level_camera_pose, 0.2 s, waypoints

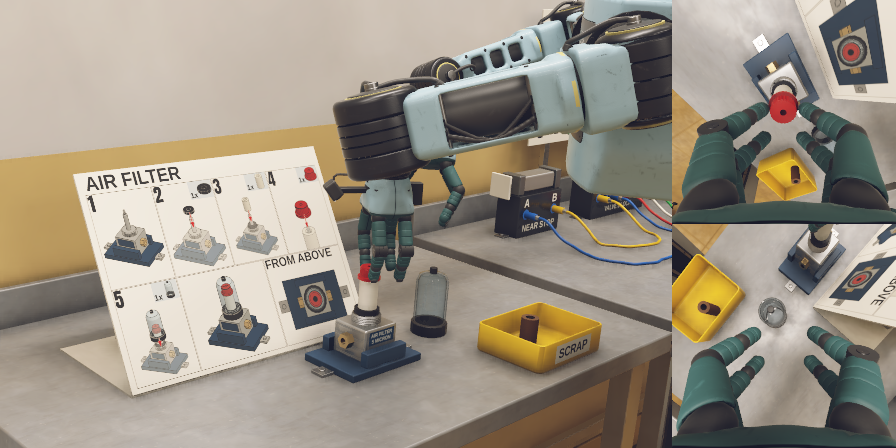R 165 412 1560, -4 91 -40, -99 0 11, 47, tips 18 -31 131, 19 32 131, -19 31 131, -19 -31 131. L 93 443 1376, 1 100 0, -22 0 98, 30, tips 19 23 131, 19 -23 131, -19 -23 131, -19 22 131. Base. Camera 585, 2 27 96, 100 -6 0
R541603640496591460401500511047t500500500i500500500m500500500r500500500 L523611594501600500478500598030t500500500i500500500m500500500r500500500 B500500500

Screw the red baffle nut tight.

L521611597500600500420500560030
